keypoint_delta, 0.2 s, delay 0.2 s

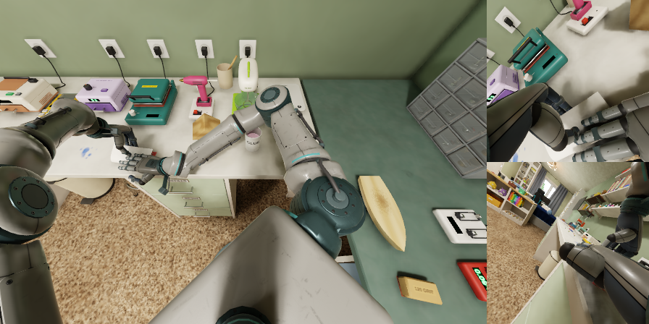R -379 575 290, -42 91 3, -88 -42 24, 45, tips 50 84 73, 27 139 94, 4 150 97, -18 141 93, -39 121 81. L -435 508 379, -4 97 -24, -2 -24 -97, 28, tips 15 -25 122, 21 -69 124, 4 -68 123, -12 -70 119, -27 -72 108. Camera 1307, 0 85 53, 100 0 0

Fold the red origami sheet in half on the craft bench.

R499501500504502499496498501t500500500i500500500m500500500r501500500l500500500 L480478488505515536511499548t500503500i499498500m500497500r500498500l499498500
